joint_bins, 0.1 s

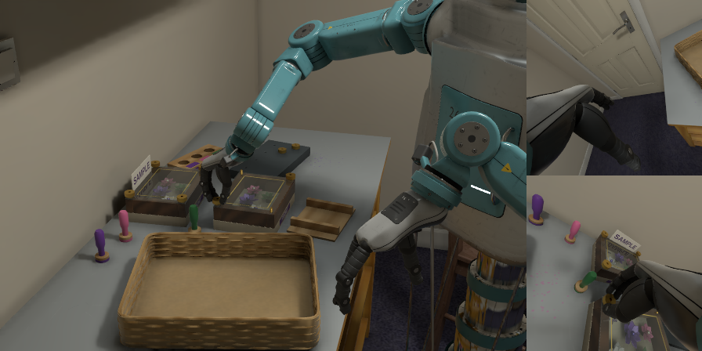R joints 58 66 -84 99 33 -79 117, 438 -464 864, 0 1 -100, 37 -93 0, 17, tips 14 32 124, 24 63 125, 6 64 125. L joints 45 43 -32 123 37 -98 45, 478 233 1056, 0 0 -100, -100 0 0, 96, tips 15 12 123, 21 -106 124, 4 -106 125. Torso joints 375. Base. Camera 917 809 1547, -39 -82 -42, -90 43 -1

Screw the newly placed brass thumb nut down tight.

130 114 133 108 143 108 153 5 128 128 128 128 128 128 128 128 128 128 128 128 128 128 128 128 255 128 128 128 128 128 128 128 128 128 129 128 128 128
